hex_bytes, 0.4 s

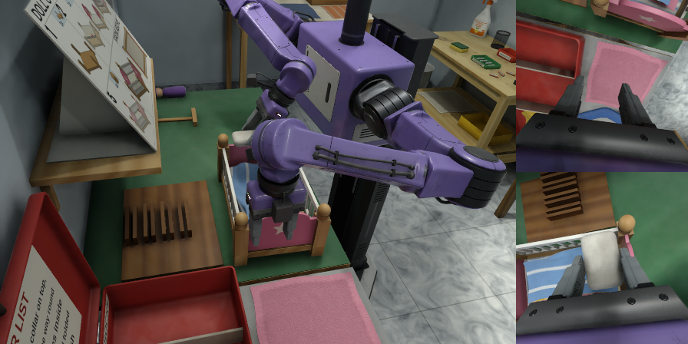R 11 600 887, -54 84 -11, -21 0 98, 55. L 56 562 502, 0 100 0, 96 0 28, 55. Base. Camera 793, 3 63 77, 100 -5 0

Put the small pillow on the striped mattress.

6C57538A48008008007338008008008008008006A5800800800
